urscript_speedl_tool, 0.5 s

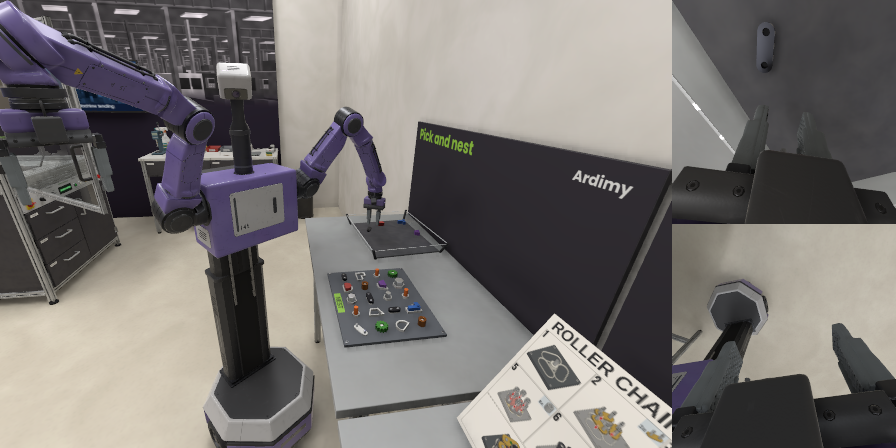R -434 147 478, 0 100 0, -71 0 -70, 94. L 189 559 1357, 0 100 -2, 93 0 -36, 32. Base. Camera 1515, 1 39 92, 100 -1 0

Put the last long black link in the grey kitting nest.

speedl(in_tool([0.000, 0.000, 0.000, 0.00, 0.00, 0.00]), a=5) # right
rq_move(0) # right
speedl(in_tool([0.060, -0.030, 0.014, 0.00, 0.01, -0.03]), a=5) # left
rq_move(167) # left
set_base([0.000, 0.000, 0.000])
